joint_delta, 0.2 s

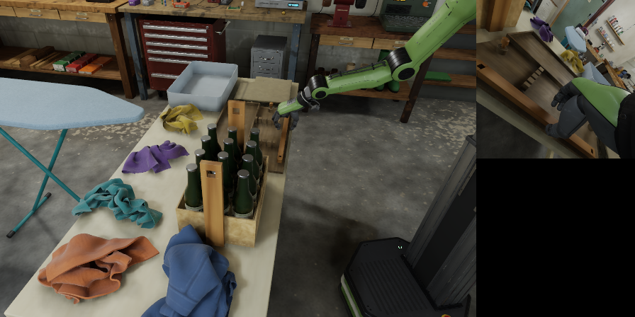R joints 12 21 62 -42 19, 520 -400 61, -6 -16 -99, 94 -35 0, 38, tips 15 20 124, 24 73 125, 6 73 125, -10 40 66. Torso joints 931. Base. Camera 884 690 773, -12 -78 -61, -99 15 1

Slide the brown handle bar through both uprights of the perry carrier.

R502499497500499499t500500500i500500500m500500500r500500500 B500500500
